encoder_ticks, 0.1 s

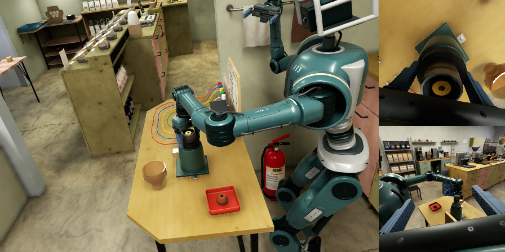R joints 50 44 24 117 -53 90 -16, 306 -244 521, 19 98 -7, 96 -18 21, 110. L joints 88 37 -89 87 -92 90 -156, 516 182 140, 0 0 -100, 45 89 0, 82. Torso joints 406. Base. Camera 87 1086 798, 36 -78 -51, -93 -35 -12
2622,2550,2316,3379,1449,3069,1868,110,3044,2470,1039,3041,1005,3069,268,82,406,0,0,2048

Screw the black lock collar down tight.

2622,2551,2316,3379,1449,3069,1868,110,3044,2469,1039,3041,1005,3069,228,73,406,0,0,2048
